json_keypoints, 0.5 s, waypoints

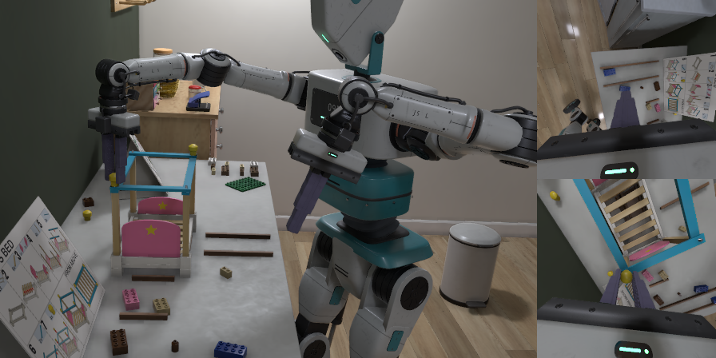R 639 -227 274, 0 0 -100, -48 88 0, 26. L 477 336 345, 32 -15 -94, 85 -40 35, 0. Base. Camera 1041 1140 772, -50 -80 -33, -86 51 6
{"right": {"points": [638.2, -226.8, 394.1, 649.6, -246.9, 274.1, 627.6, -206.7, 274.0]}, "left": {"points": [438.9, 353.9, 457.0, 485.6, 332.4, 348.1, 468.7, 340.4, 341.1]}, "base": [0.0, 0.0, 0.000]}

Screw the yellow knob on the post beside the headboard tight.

{"right": {"points": [638.1, -226.7, 393.8, 653.9, -252.8, 273.8, 622.9, -200.6, 273.8]}, "left": {"points": [439.2, 353.8, 456.9, 485.8, 332.3, 348.0, 468.9, 340.3, 341.0]}, "base": [0.0, -0.1, 0.000]}
